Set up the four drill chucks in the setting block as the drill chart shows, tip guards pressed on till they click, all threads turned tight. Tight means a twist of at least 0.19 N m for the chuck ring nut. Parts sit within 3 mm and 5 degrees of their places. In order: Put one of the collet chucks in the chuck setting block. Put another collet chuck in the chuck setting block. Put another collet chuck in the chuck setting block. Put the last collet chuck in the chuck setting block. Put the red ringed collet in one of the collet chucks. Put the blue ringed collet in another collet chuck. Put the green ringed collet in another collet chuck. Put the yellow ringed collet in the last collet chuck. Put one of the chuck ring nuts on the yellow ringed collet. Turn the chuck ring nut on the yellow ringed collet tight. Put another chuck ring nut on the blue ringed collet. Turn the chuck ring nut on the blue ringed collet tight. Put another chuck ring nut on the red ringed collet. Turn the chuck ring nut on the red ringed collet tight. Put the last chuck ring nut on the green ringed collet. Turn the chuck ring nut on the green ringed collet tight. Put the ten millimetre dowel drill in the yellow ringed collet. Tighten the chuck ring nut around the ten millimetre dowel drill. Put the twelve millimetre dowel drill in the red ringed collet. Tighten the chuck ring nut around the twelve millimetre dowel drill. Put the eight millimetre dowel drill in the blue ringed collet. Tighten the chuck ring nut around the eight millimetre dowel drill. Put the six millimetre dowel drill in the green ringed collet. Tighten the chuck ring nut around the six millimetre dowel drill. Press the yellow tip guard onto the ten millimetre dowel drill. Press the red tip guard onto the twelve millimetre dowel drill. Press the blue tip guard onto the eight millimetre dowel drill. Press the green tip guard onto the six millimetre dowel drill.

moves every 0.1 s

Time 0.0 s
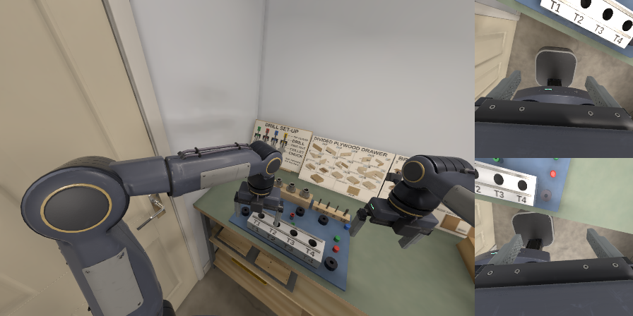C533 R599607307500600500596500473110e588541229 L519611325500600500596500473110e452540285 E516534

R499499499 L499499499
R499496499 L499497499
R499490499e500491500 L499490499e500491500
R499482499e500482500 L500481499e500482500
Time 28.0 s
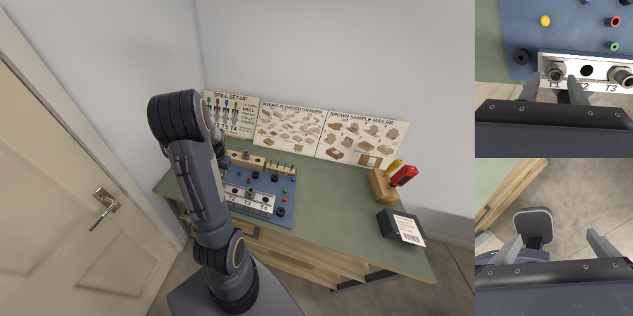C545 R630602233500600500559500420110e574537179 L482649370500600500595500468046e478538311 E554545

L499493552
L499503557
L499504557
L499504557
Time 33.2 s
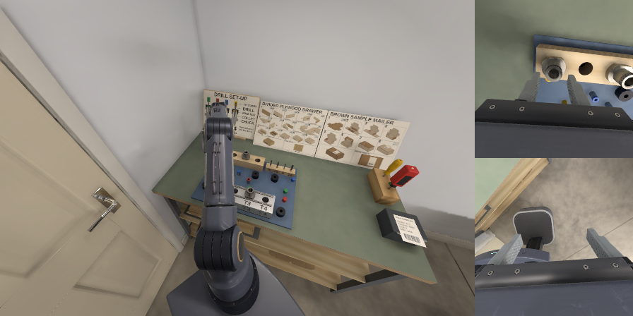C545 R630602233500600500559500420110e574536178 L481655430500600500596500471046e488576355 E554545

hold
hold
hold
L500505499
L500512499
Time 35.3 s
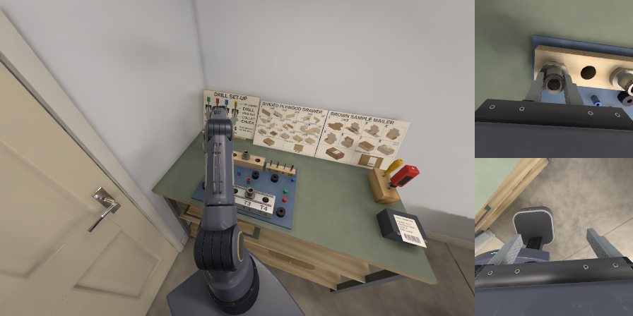C545 R630602233500600500560500420110e574536178 L481657430500600500596500472032e489578355 E554545

L501446492
L505454479
L509467463500501500500
L513481452
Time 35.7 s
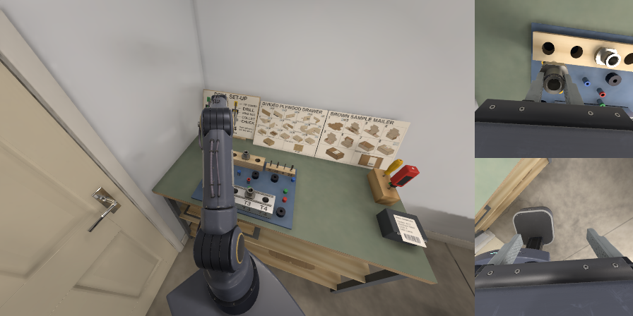C545 R630602233500600500559500420110e574536178 L483642423500600500596500472032e489564346 E554545

L514490447
L513497447
L514497446499501500500
L514496445
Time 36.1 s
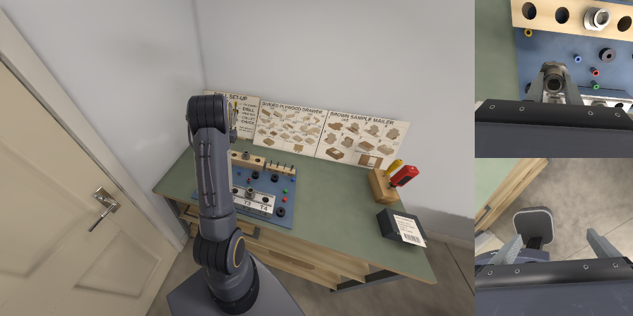C545 R630602233500600500559500420110e574536178 L489641401500600500596500471032e487548330 E554545

L514496447500501500500
L514497446
L514496447
L514496447
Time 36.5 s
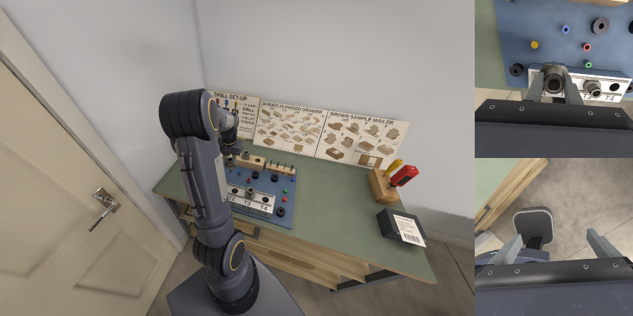C545 R630602233500600500559500420110e574537178 L495640376500600501595500470032e481539314 E554545

L514498447499501500500
L512505454
L510513463
L505517478
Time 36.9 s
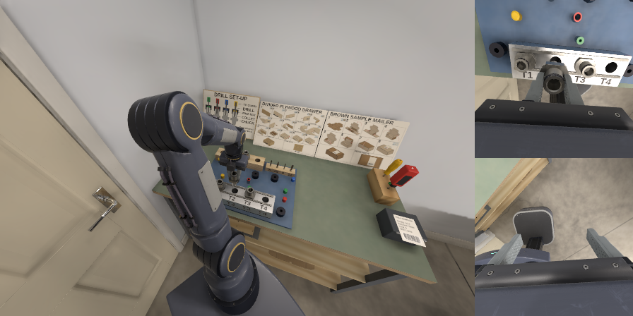C545 R630602233500600500559500420110e574537179 L500644359500600500595500469032e475536304 E554545

L501515491
L499509498
L500504500
hold
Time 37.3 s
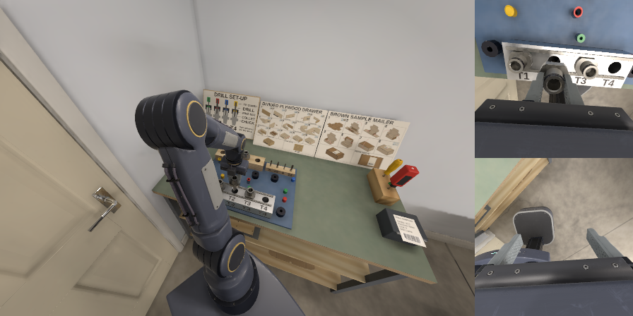C545 R630602233500600500559500420110e574537178 L501648358500600500595500469032e476536306 E554545

hold
L499498499
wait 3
L499498499
hold
hold
L499504499
L498510498
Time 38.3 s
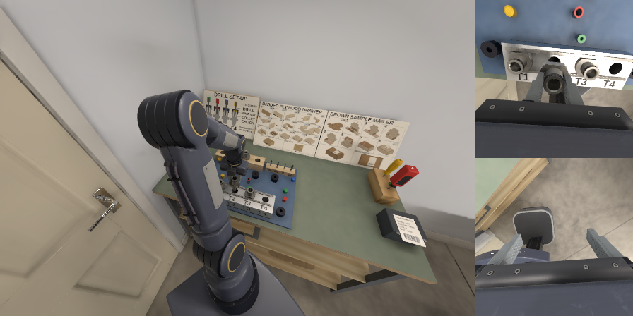C545 R630602233500600500559500420110e574537179 L500650358500600500595500469032e477537307 E554545

L498517498500501500500
L499521499
L500520499
L500514499
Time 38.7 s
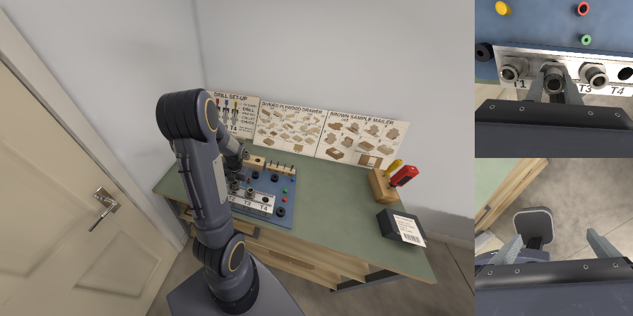C545 R630602233500600500559500420110e574537178 L500658358500600500595500468032e481538313 E554545

L499508499
L499503499
hold
L500498499
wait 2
L500499499
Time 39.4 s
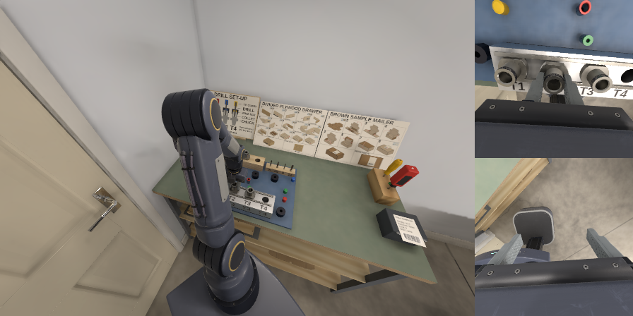C545 R630602233500600500559500420110e574537178 L500661358500600500595500468032e482539315 E554545

L500500499500499500500
L500501499
L500502499
L499502499
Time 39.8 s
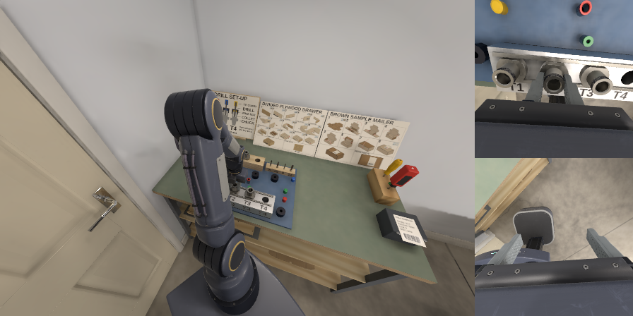C545 R630602233500600500559500420110e574537178 L501662358500600500595500469032e483540316 E554545

L499502498
L499502499
L500502499
hold
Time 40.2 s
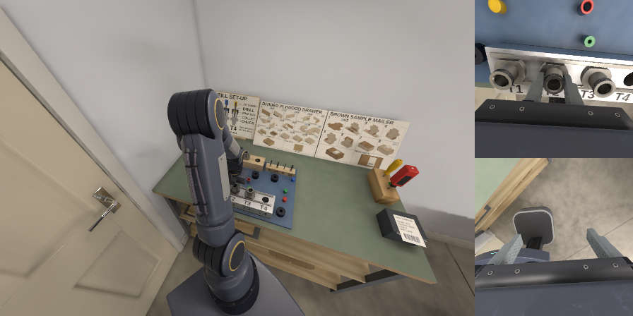C545 R630602233500600500559500420110e574537178 L500664358500600500595500469032e484540317 E554545

hold
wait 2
L499501499500500500514
hold
hold
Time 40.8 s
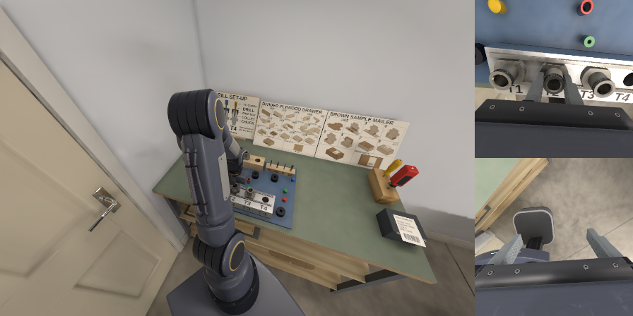C545 R630602233500600500559500420110e574537179 L501664358500600500595500469032e484540318 E554545

hold
hold
hold
L499492499
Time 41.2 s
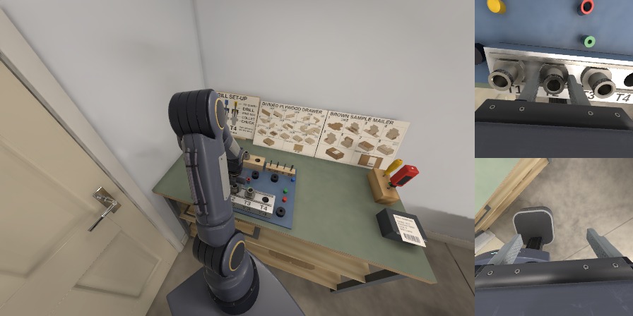C545 R630602233500600500559500420110e574537179 L500664358500600500595500469046e484540318 E554545

L499479499
L500465501
L501455505
L504457516
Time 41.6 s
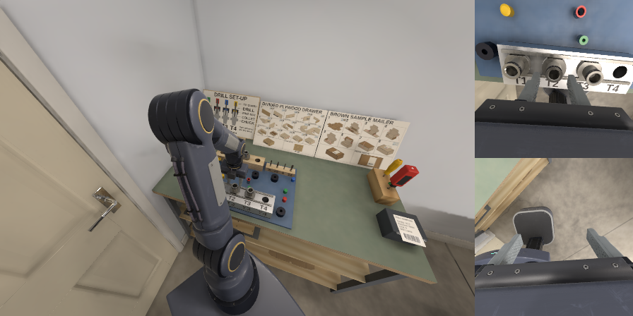C545 R630602233500600500559500420110e574537179 L501651359500600500595500469046e478537309 E554545

L508467530
L511480542
L512494548
L512501550
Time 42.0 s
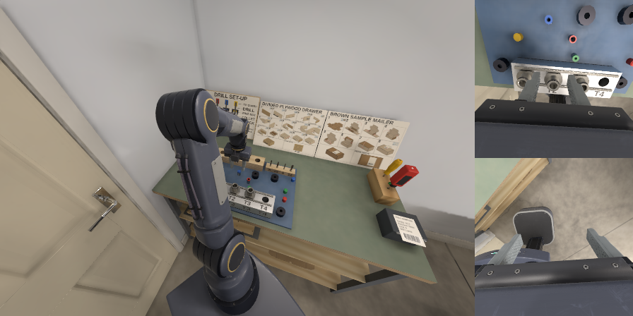C545 R630602233500600500559500420110e574537179 L505642375500600500595500469046e483539315 E554545

L512504551
L513504550
L512504549
L512503549
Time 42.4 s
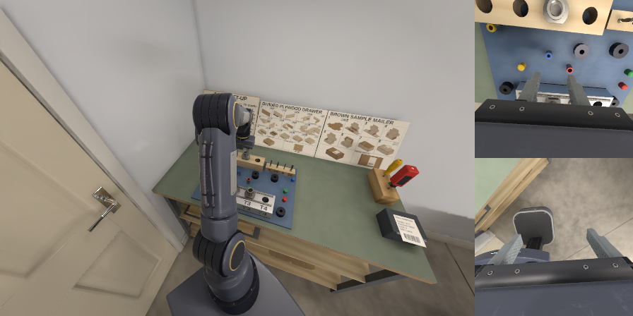C545 R630602233500600500559500420110e574536178 L510644396500600499595500469046e493547330 E554545

L512504549501501500500
L512508546
L510515539
L506518526
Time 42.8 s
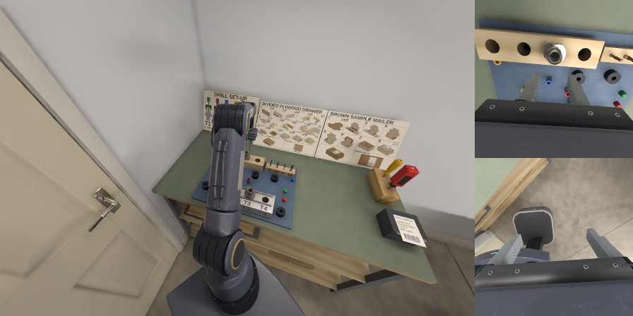C545 R630602233500600500559500420110e573536178 L515648415500600499595500468046e500561344 E554545

L502518513
L501512502501500499500
L500508499
hold
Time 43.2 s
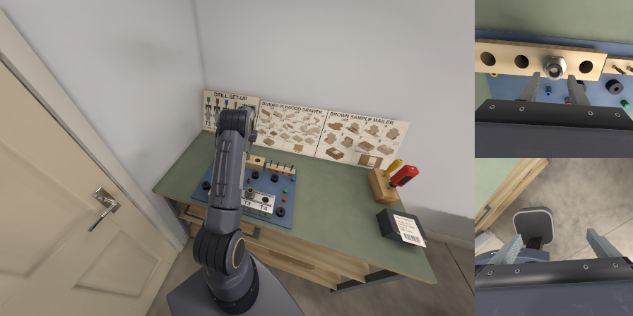C545 R629602233500600500559500420110e573536178 L516654419500600500595500468046e501566347 E554545

hold
hold
hold
hold
L500506499
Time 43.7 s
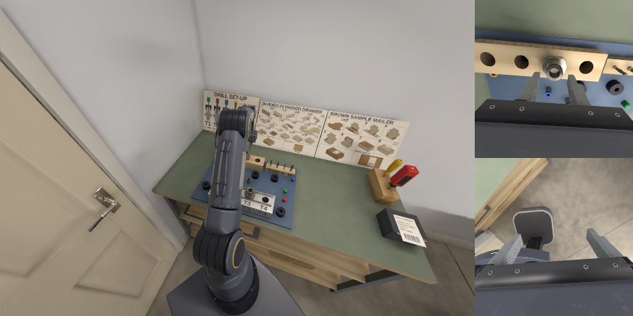C545 R630602233500600500559500420110e573536178 L516654419500600500595500468046e501566347 E554545

L500514499
L500521499
L500522499500500500460
L500517499500500500460
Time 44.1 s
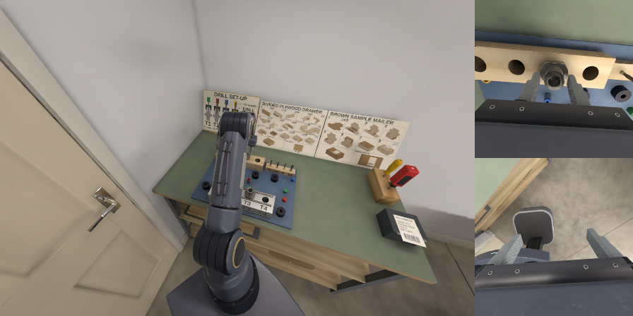C545 R630602233500600500559500420110e573536178 L516663419500600500595500468046e502569349 E554545

L500510499500500500460
hold
L499501498500500500468
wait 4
L499487498
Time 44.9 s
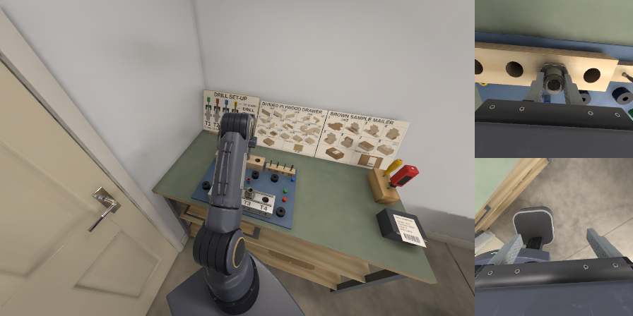C545 R630602233500600500559500420110e573537178 L516664419500600500595500468032e502570350 E554545

L499472498
L500454498501500500500
L501447493
L506453480
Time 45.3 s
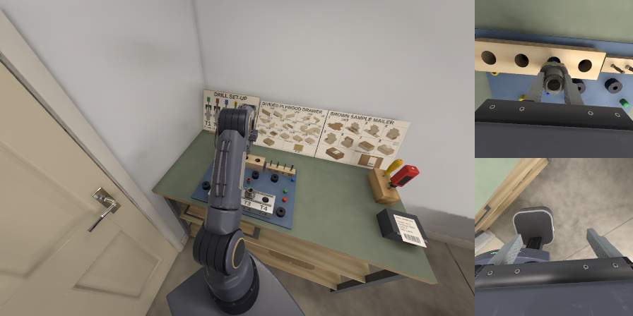C545 R629602233500600500559500420110e573536178 L516649418500600500595500468032e501563345 E554545

L510469464
L513483453
L514493449
L515498447
